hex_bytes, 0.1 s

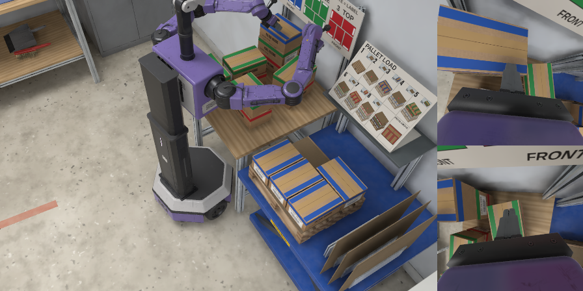R 471 1375 1633, 26 86 44, 70 14 -70, 0. L 306 1377 1820, 61 76 21, 52 -19 -83, 0. Base. Camera 1705, -1 80 60, 100 2 0

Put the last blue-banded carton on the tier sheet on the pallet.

86A7298427E4831811F258647107EF7F17FE816FEA800800800
